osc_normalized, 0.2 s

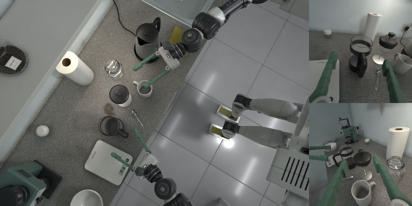R 728 170 219, 52 82 -26, 85 -53 0, 71. L 669 457 160, 89 -29 -34, -31 -95 1, 124. Camera 579 353 1012, 6 -13 -99, -90 -43 0

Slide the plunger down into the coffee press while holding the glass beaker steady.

[0.079, 0.135, -0.042, 0.000, 0.000, 0.000, -0.14, 0.133, -0.042, -0.046, 0.000, 0.000, 0.000, -1.00]
